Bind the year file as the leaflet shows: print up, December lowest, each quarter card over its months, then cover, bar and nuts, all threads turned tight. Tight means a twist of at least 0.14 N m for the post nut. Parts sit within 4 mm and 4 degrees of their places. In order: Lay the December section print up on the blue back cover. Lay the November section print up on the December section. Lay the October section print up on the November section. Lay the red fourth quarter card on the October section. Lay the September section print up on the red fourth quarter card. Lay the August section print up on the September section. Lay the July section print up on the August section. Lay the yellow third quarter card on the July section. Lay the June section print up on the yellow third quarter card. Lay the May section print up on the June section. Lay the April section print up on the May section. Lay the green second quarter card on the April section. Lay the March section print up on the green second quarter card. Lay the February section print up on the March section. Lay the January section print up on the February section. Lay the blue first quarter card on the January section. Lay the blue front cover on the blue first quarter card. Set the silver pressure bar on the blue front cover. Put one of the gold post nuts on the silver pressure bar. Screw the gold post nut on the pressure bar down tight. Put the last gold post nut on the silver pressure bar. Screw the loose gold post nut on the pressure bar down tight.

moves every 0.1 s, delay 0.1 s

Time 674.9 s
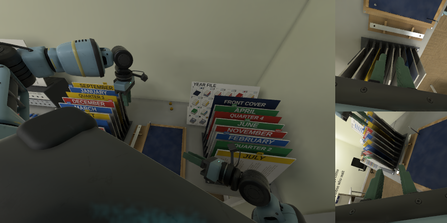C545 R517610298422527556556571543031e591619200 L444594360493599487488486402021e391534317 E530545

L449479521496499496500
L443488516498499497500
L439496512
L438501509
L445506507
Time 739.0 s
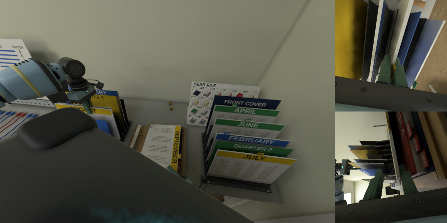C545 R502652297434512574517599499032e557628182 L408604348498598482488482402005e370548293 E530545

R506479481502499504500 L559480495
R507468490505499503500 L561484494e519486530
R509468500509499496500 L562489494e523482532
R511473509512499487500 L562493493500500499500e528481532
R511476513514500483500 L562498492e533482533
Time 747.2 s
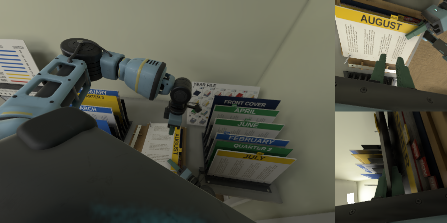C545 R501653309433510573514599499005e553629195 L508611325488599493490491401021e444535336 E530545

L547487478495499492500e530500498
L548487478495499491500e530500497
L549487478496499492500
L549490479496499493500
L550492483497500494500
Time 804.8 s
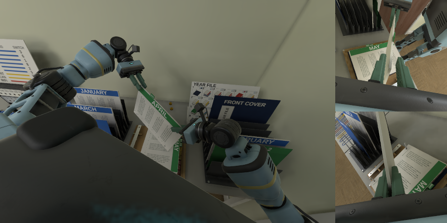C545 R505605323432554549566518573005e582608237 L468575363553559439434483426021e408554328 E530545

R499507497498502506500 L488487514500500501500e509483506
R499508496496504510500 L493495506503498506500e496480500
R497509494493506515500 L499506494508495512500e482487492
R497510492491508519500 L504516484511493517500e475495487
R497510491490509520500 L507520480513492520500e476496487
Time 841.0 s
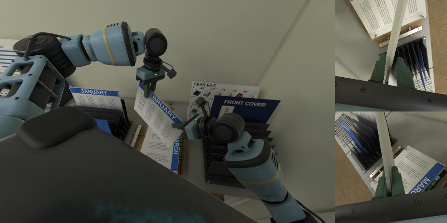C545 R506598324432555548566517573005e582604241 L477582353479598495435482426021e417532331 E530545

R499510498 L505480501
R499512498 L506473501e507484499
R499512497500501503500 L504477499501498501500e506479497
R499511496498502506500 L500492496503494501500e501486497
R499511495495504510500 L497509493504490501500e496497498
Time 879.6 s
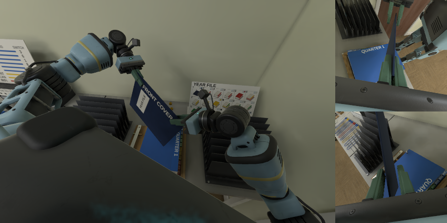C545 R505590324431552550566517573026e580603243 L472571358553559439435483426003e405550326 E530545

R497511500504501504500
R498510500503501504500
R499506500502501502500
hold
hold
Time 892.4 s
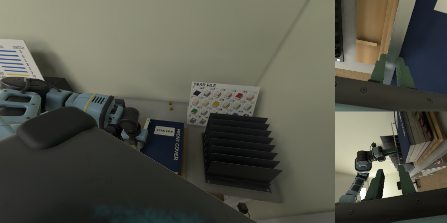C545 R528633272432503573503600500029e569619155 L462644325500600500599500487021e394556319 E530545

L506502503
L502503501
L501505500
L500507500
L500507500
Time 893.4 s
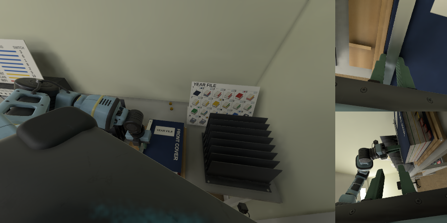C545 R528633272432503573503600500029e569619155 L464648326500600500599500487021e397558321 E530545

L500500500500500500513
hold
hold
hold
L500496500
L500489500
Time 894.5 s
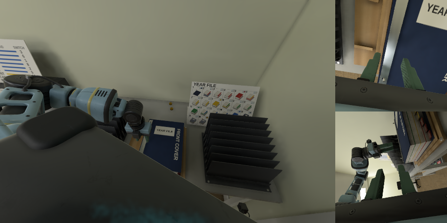C545 R528633272432503573503600500029e570619155 L467637335500600503599500486042e397554322 E530545

L522503560505499499500e528499517
L521503560505500499500e529501516
L521503559505500499500e531503515
L520503558506500499500e531504513
L519503555506500499500e532505511
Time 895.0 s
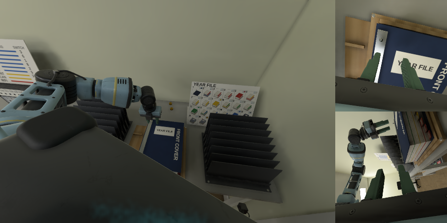C545 R528633272432503573503600500029e570619155 L478639368502599512599500487042e414555330 E530545

L515503544504500499500e527505509
L511502530503500499500
L506501516
L502499507502500500500
hold
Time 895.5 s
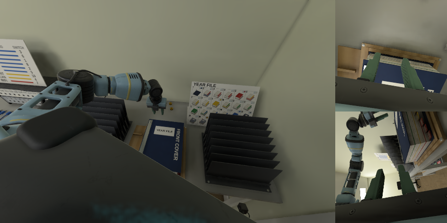C545 R528632272432503573503600500029e569619155 L482639382502599516599500487042e423557333 E530545

hold
L500501499
R500501500 L500499500
R500504499
R500507499500500501500e498505499 L500498501e496503503
R499511499499500501500e499509500 L500499500e493507505
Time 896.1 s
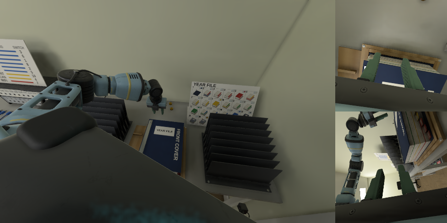C545 R528633271432502573503600500029e569620155 L482639382502599517599500487042e422557333 E530545

R499514499e499512500 Le491510506
R500513500e499513500 L501494502e491508505
R500516500e499515500 L500497501e491511505
R501517501e500517501 Le491513505
R500519501e500519501 L499499501e492515504
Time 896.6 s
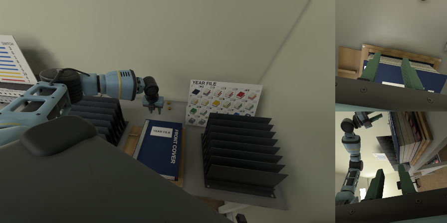C545 R522632263432503573503600498029e563618146 L477629373502599517599500487042e413554328 E530545

R500520500e500520501 Le492516504
R500520500e500520500 Le493517503
R500519500e501520500 L500499500e494516503
R501518501e501520501 Le495516503
R501518501e501520501 L499500500e496516502
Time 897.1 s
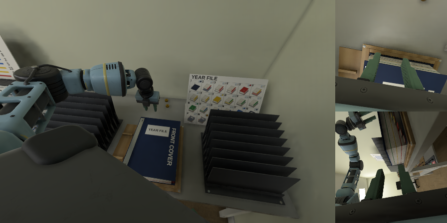C545 R518629256432503573503600499029e559615139 L473615366503599517599500487042e405549322 E530545

R500516501501500500500e501518501 Le497514502
R500515501e501515501 L500501500e498512502
R501512500e501512500 Le499510501
R501510500e500509500 Le499508501
R500507500e500507500 L500502500
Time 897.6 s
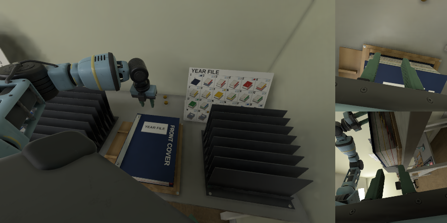C545 R517627252432502573503600500029e558612136 L471605363503599517599499487042e402545320 E530545

R500504501e501504501
L500501500
hold
hold
hold
L498501500 B500500499
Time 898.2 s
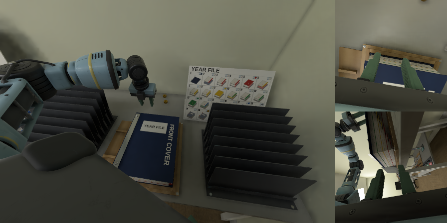C545 R516627252432502573503600500029e558612136 L471604362503599516599500487042e402544319 E530545

L496501500501499500500 B500500497
L493501500 B500500495
L491500499500498500500 B500500493
L489500499 B500500491
L487500499500498501500 B500500488
L484501498500497501500 B500500486
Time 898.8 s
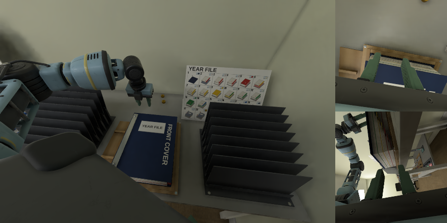C545 R516627252432502573503600499029e558612135 L466604362502598517599500489042e398544317 E530545

L482501498500497500500 B500500485
L480500498500497500500 B500500484
L479500497500496500500 B500500482
L477500496500495500500 B500500480
L475500496500496500500 B500500479
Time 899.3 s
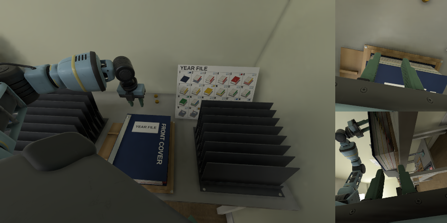C545 R516627252432502573503600499029e557612135 L456604360501598517600500496042e390544312 E530545

L474500496500496500500 B500500478
L474501495499495500500 B500500477
L474501494499495500500 B500500477
L473500493500495500500 B500500477
L473500493500495500500 B500500476
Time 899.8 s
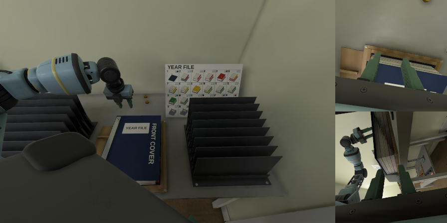C545 R516627252432502573503600499029e557612135 L442604357499599517600500505042e380544304 E530545

L473500493500495500500 B500500476
L474500492500495500500 B500500476
L474500491500495501500 B500500477
L475500491500496501500 B500500478
L476500492500496500500 B500500479
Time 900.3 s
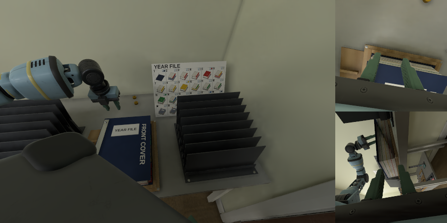C545 R516627252432502573503600499029e557612135 L427604352497599517599500514042e371543293 E530545

L478500492500496500500 B500500480
L480500492500496500500 B500500481
L481500492500496500500 B500500482
L483500493500497500500 B500500483
L485500493500497500500e492501487 B500500485
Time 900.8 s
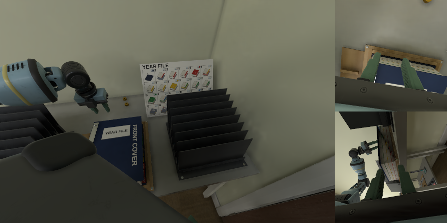C545 R516627252432502573503600499029e558612135 L416604348496598517598500521042e365542284 E530545

L487501494e494502489 B500500488
L488500495500498500500e495502490 B500500490
L491500496500498500500 B500500491
L493500497 B500500493
L496500498500499500500 B500500496
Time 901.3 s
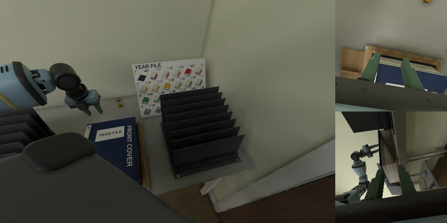C545 R516627252432502573503600499029e558612136 L410604345496598517597500525042e363543278 E530545

L498500499
hold
hold
L500500508500500502500
L499499518500500505500
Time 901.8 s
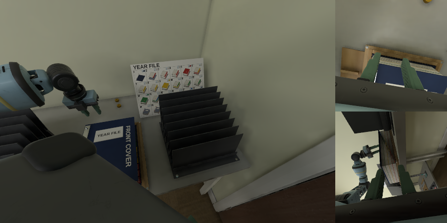C545 R516627252432502573503600500029e558612136 L409604346495598517597501526042e363543279 E530545

L498499534499500509500
L498498548499499512500
L498499558500499512500
L498500562501500509500
L499503564504501503500
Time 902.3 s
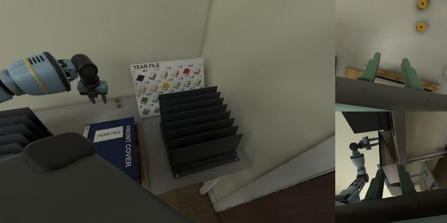C545 R516627252432502573503600499029e558612136 L407603372477596516595518526042e377544300 E530545

L501506564508501497500
L501512564510502492500e526503522
L502519559511503489500
L501529543510502491500
L501538523508501495500
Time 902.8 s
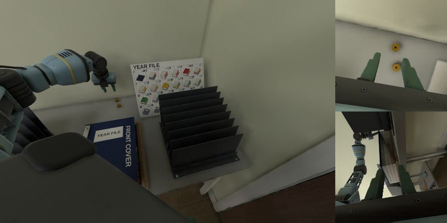C545 R516627252432502573503600499029e558612136 L407612402489595531597503525042e391548313 E530545

L500533510506500498500
L500522503
L500511500502500500500
hold
hold
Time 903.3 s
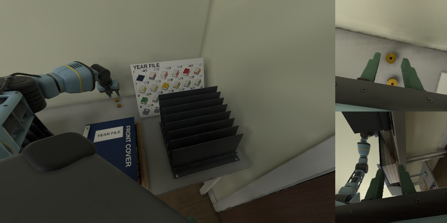C545 R516627252432502573503600499029e558612136 L407622405490593536597500525042e393552313 E530545

hold
L501506501
L502512502
L502517502
L501519501
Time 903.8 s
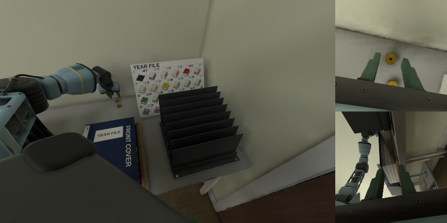C545 R516627252432502573503600499029e558612136 L407626405490593536597500525042e395554314 E530545

L501518500
L500513500
L500507500
hold
hold
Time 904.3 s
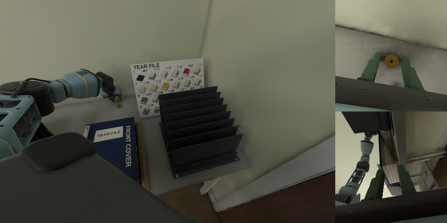C545 R516627252432502573503600499029e558612136 L408632405490593537597500525042e396556315 E530545

L500500500500500500460
L500500500500500500460
L500500500500500500460
L500500500500500500472
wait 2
L500498500
L500492500
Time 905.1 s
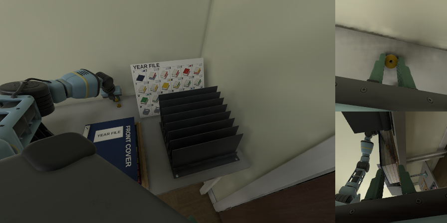C545 R516627252432502573503600499029e558612136 L408632405490593537597500525023e396556315 E530545

L500482500
L500465500e492483498
L499451499
L497444490500497501500
L495447478499492502500
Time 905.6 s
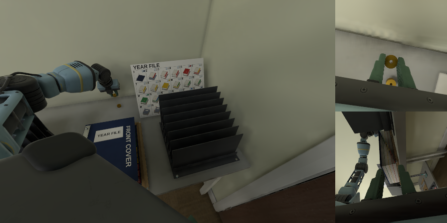C545 R516627252432502573503600499029e558612136 L408615405490593536597500526023e390548312 E530545

L492461462499486503500
L490479447499480503500
L488492438499477503500
L488497436499477502500
L489500435499477501500
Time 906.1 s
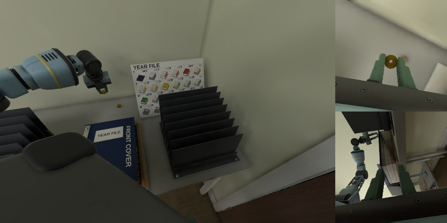C545 R516627252432502573503600499029e558612136 L403601379475592530583505555023e374544298 E530545

L490502435500476500500
L491503435501476498500
Re500500499 L491503436501477497500e480499465
L492505443501479497500e483501467
L493508452500482497500e487499472
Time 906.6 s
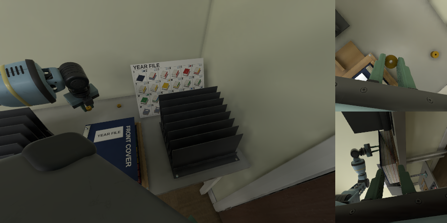C545 R516627252432502573503600499029e558612136 L399601345466592520553501585023e363542279 E530545

L495510466499486498500e492499482
L497510480500491499500
L499507491500496500500
hold
L500500499
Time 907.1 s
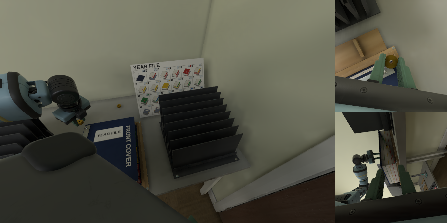C545 R516627252432502573503600499029e558612136 L397605332465593514537500593023e361542274 E530545

hold
L500500500
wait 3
L503500498
L507500496
L512500494
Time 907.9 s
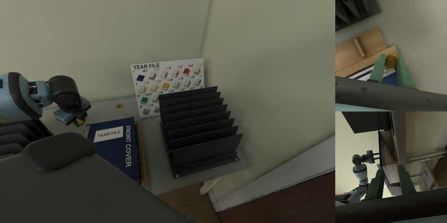C545 R516627252432502573503600499029e558612136 L399606331465593514537500593023e361542274 E530545

L515501492
L513501493
L509501495
L505502497
L501503499
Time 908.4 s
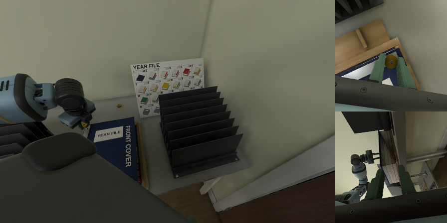C545 R516627252432502573503600499029e558612136 L404606328465593514537500593023e362542277 E530545

L500504500
L500504500
L500504500
L500503500
hold
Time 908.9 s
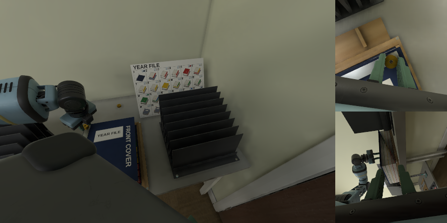C545 R516627252432502573503600499029e558612136 L404608328465592514537500593023e362542278 E530545

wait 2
L500503500
hold
L500503499
hold
L499503500
L499503501
L500503501
hold
L501503501
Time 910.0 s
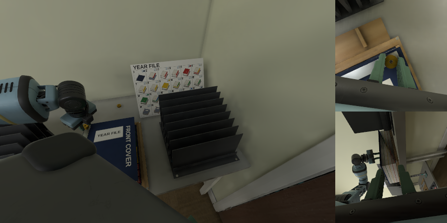C545 R516627252432502573503600500029e558612136 L404608328464592514537500593023e362542278 E530545

hold
L501503500
L502503499
L501503499
L500503499499500499500
L500503498
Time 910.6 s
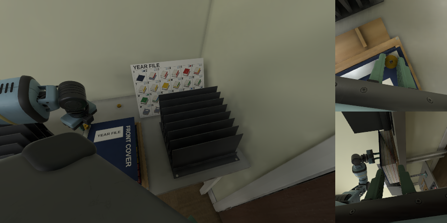C545 R516627252432502573503600499029e558612136 L405608328464592515537500593023e362542278 E530545

L499503498
L498503498
L497503499
L496503499
L497503500
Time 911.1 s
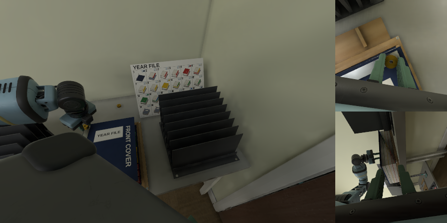C545 R516627252432502573503600500029e558612136 L404608328465593514537500593023e362542277 E530545

L497503502
L498503502
L500503503
L501502501
L500500499
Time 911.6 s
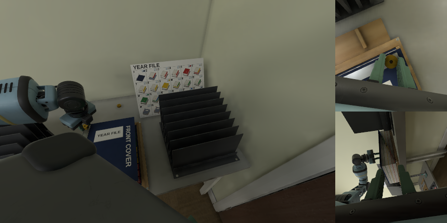C545 R516627252432502573503600499029e558612136 L404609328465593513537501593023e362542278 E530545

L500501499
L500502500500500499500
L500503500
L500503500
L500504500
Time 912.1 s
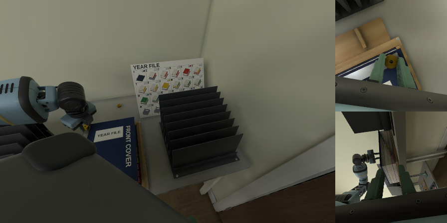C545 R516627252432502573503600500029e558612136 L404609328465593514537500593023e362542278 E530545

hold
hold
hold
L500503499499500500500
hold
hold
L500500500500500500500
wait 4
L500500501500524500500
L501500501500547500500
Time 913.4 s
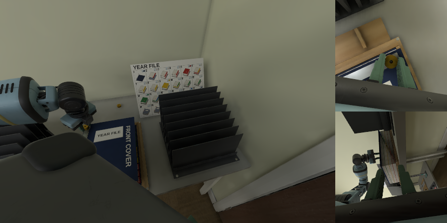C545 R516627252432502573503600499029e558612136 L404609328466593515541501591023e361541275 E530545

L501500500500554501500e487493460
L501500500500551501500
L501501499500549500500e493482464
L502501499500547500500e499467476
L502502498500544500510e504458487
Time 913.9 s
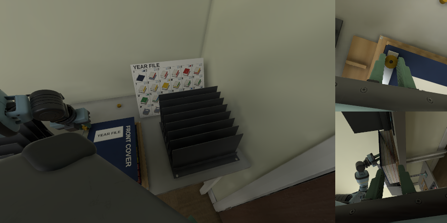C545 R517627252432502573503600500029e558612136 L404609329493593537598500519023e357532257 E530545

L501502498500529500500
Le503487500
hold
L500500500500498500500
L500500500496482500500e499511509
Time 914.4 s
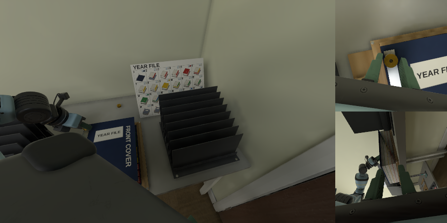C545 R516627252432502573503600499029e558612136 L404609329505593537599500485033e358524255 E530545

L500500500492463500500
L499500501491452499500
L499501500490448497500e504517529
L499501500491446495500
L499501500492446493500
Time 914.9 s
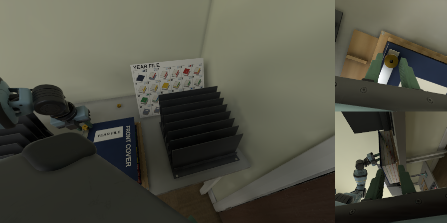C545 R516627252432502573503600499029e558612136 L404609328487597519582500558033e359532269 E530545

L499501499493446491500
L500501499495447491500e501506506
L500501500497447490500
L500500501499448490467
L500500499500463493500
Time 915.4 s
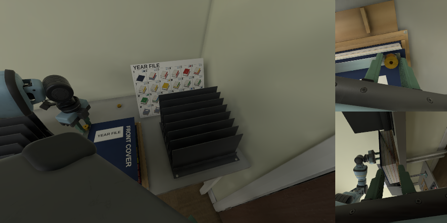C545 R517627252432502573503600499029e558612136 L404610329496600500494500600033e360535271 E530545

L500500500501484497500
hold
L500500500500501500500
L500500500500517500500e500503500
L500500500500540500500
